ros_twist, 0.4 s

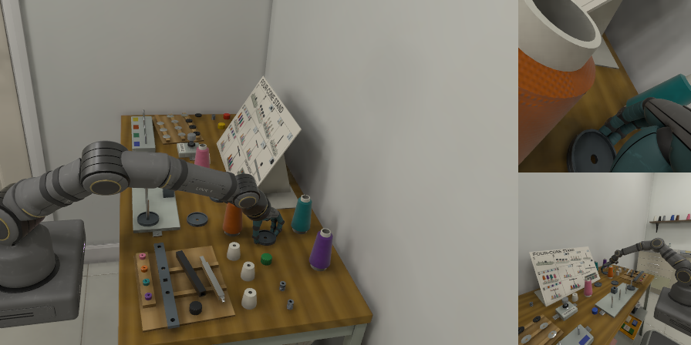R 639 29 13, 0 0 -100, 87 50 0, 50, tips 13 9 105, 18 72 105, 4 72 105. Base. Camera 314 -892 780, 26 82 -51, 97 -24 10

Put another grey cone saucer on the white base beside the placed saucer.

twist: {linear: {x: -0.007, y: 0.004, z: 0.154}, angular: {x: 0.00, y: 0.00, z: -0.27}}
gripper: {position: 0.035}
thumb: {thumb_x: 0.000, thumb_y: 0.003, thumb_z: -0.003}
index: {index_x: 0.002, index_y: -0.004, index_z: 0.000}
middle: {middle_x: 0.000, middle_y: -0.008, middle_z: 0.000}
cmd_vel: {linear: {x: 0.000, y: 0.000}, angular: {z: 0.000}}
